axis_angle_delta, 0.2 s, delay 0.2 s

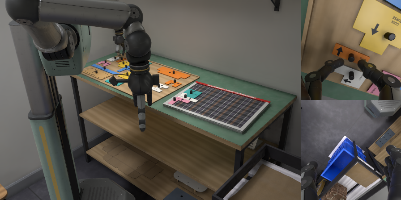R 382 -499 340, 0 0 -100, 0 100 0, 126, tips 0 -75 145, 23 74 147, 0 74 147, -23 74 147. L 196 819 54, 1 0 -100, -42 -91 0, 25, tips 0 22 145, 23 -102 129, 0 -21 146, -23 -101 131. Base. Camera 425 -1391 873, -2 88 -48, 100 -1 -5

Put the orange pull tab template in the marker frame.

right position: 0.0 0.0 0.0; rotation: 0.50 -0.86 -0.06 0.1
left position: 0.0 -0.1 -1.9; rotation: 0.72 0.28 0.63 0.1; gripper: 2.5; thumb: 0.0 0.1 0.0; index: 0.0 0.0 0.0; middle: 0.0 0.0 0.0; ring: 0.0 -0.2 -0.2
base: 0.0 0.0 0.0
